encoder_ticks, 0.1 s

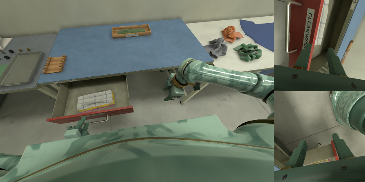R joints 44 61 -62 135 94 -100 17, 317 -211 934, 4 18 -98, -99 16 -1, 57. L joints 40 64 -124 140 -15 -109 58, 242 253 887, 83 0 -56, 56 0 83, 36. Torso joints 384. Base. Camera 114 -12 1402, 47 -7 -88, -15 -99 0
2551,2737,1345,3578,3116,912,2239,57,2500,2775,635,3638,1875,808,2707,36,384,0,0,2048

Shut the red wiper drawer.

2554,2734,1343,3577,3118,908,2243,57,2503,2777,633,3637,1873,814,2707,36,384,-2,-6,2048
